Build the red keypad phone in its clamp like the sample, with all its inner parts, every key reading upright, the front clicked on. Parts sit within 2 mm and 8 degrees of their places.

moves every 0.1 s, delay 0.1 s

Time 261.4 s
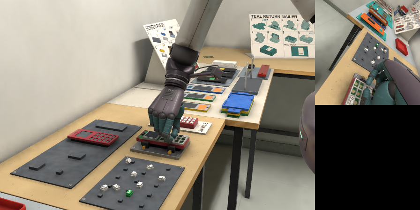C518 R509590446500600500458500409002t517534607i519557608m507545562r490543556l478542551e541464434

Rt501500500i500499500
Rt500498500i500502500
Rt500495501i500505500
Rt500496500i500507500m500500501r500500501l500500501
Rt500499500i499505500m500499505r500499502l501498503
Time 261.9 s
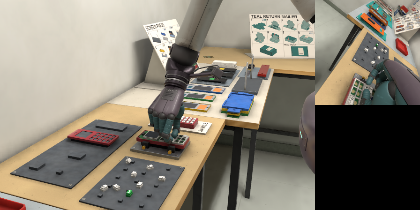C518 R509590446500600500458500409005t518531607i519559608m507545562r490543556l478542551e541464434

Rt500501499i499502499m500499506r500498506l501497504
Rm499500506r500499504l500499504
R501498500m499500506l500500503
R501496500m500500505r500500502l500500503
R500492498m500500502
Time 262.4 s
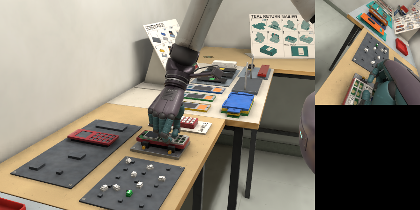C518 R509590446500600500458500409008t518530606i518563608m506544570r490541561l478540556e541464434

R498488495m500500502r500500502
R492487486500499500500r500500502l501500501
R483490474500497500500r500500502l501500501e499493486
R474494461500496500500e494496482
R466497450500496500500r500499501e491498478
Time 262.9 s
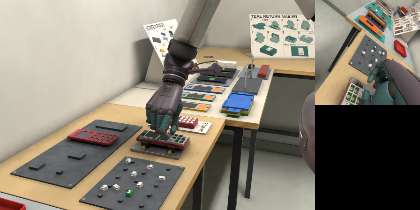C518 R507586443500600500459500409008t518531606i518564608m506543574r490541565l479539559e542461431

R461499444500496500500r500499501
R460499441500495500500
R463503446500495500500
R469510454500496500500
R479516467500497500500
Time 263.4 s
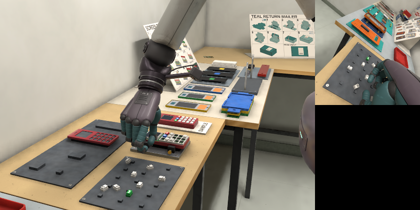C518 R493586423500600500465500406008t518531606i518564608m506543574r490540566l479540559e537461421

R488518480
R495515490
hold
hold
R501501501
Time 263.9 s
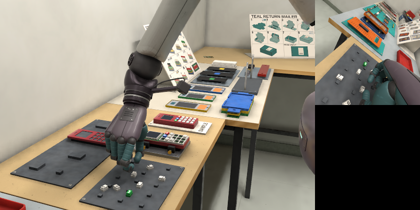C518 R487592414501600500467500406008t518531606i518564608m506543574r490540566l479540559e532465418

R501500501
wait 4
R500499501
hold
hold
hold
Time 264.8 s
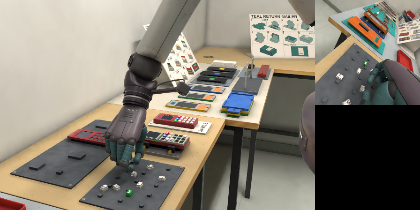C518 R487592414500600500467500406008t518531606i518564608m506543574r490540566l479540559e532466419

hold
R501503500t500499500i500501500
R501507500500500501500
R501510499t500499500
R501510500
R502508500
R501505500
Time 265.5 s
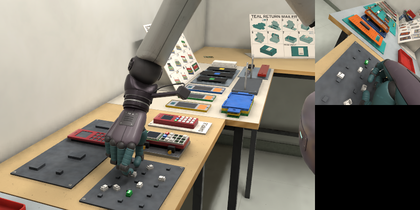C518 R487595414500600500467500406009t518529606i518565608m506544574r490540566l479540559e531467419

hold
R501501500
hold
hold
Rt500505500i501495500
hold
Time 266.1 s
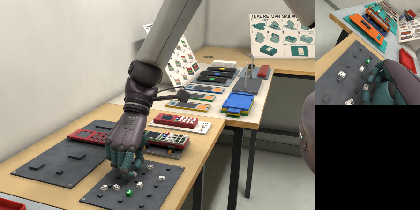C518 R487596414499600500467500406009t518530606i518564608m506544574r490540566l479540559e530468420

Ri500495500
Ri500495500
Rt500501500i500495500
Rt500502500i501495500
Rt500500499i500499499
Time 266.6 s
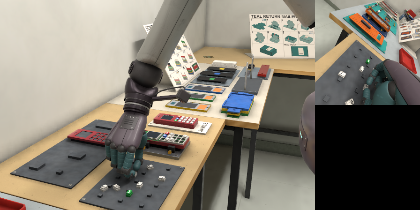C518 R487596414500600500467500406001t518534607i518557609m506544574r490540566l479540559e530468420

Rt501503497i501497497m500500497r500501498l500500498
R501495500r500500497
R501487501t501505498i501495498m500500497r500500497l501500497
R506477507500501499500m500500497r500500497
R513469518501502497500t500504498m500500497r500500497l501501498
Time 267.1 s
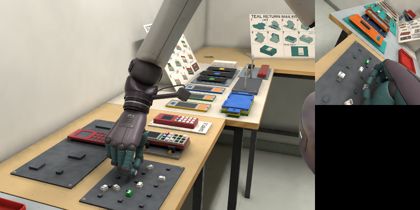C518 R487595414500600500467500406001t518534606i519557608m506544571r490540563l479540556e531468420

R523470534502503496500m500500497r500500497l500500498e520480504
R533477550502503495500
R540486561502503495500m500500497r500501497l500500498
R544493567502503495500
R543496565502503495500m500500497r500501498l500501498
